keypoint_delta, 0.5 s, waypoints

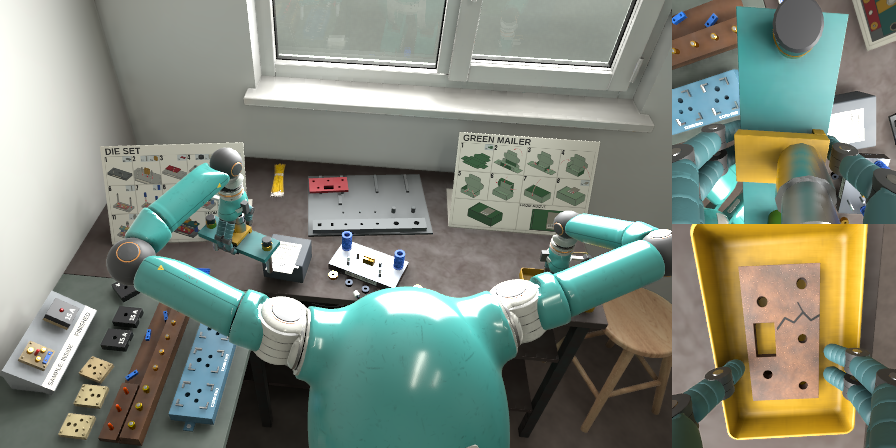R 616 1199 999, 7 100 -2, -12 -1 -99, 73, tips 0 -45 145, 12 44 147, -12 45 147. L -238 990 976, 0 100 0, 44 0 90, 65, tips 0 41 145, 12 -41 146, -12 -41 146. Base. Camera 1979, 1 69 72, 100 -1 0

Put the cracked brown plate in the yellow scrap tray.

R500478499501500506500500497t500500500i500500500m500499500 L500495499494500487507500514t500453481i500540489m500541488 B500500500
